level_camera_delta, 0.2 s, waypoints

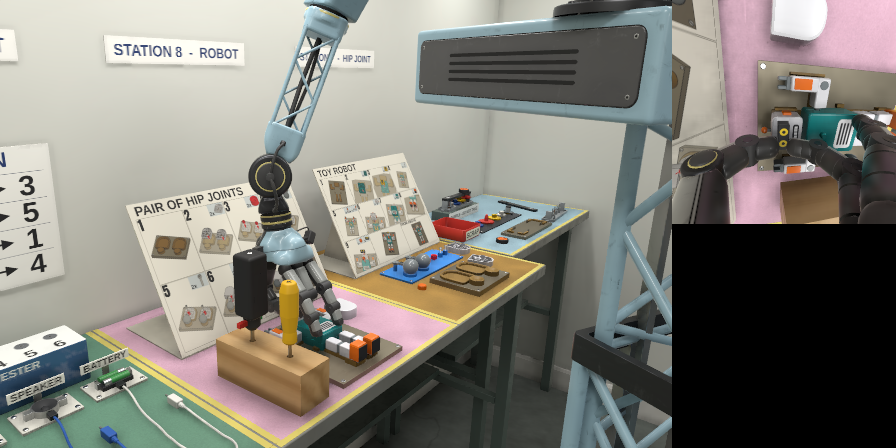R -87 464 996, 13 99 -10, 77 -16 -62, 7, tips 0 -18 157, 30 97 175, 0 13 159, -30 96 176. Camera 510, 0 27 96, 100 -1 0

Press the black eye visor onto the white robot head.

R502510499500500500493t500512493i500499500m500480488r500500500
